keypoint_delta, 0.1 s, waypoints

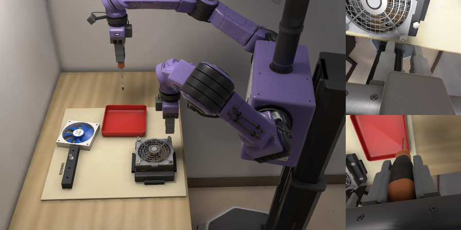R -171 683 1146, 1 100 -1, -4 1 100, 30. L 6 820 927, 0 100 0, -5 0 100, 26. Camera 948, 1 64 77, 100 -2 0

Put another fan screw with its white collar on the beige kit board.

R500500500499500509500499491 L499523500500501499501501499
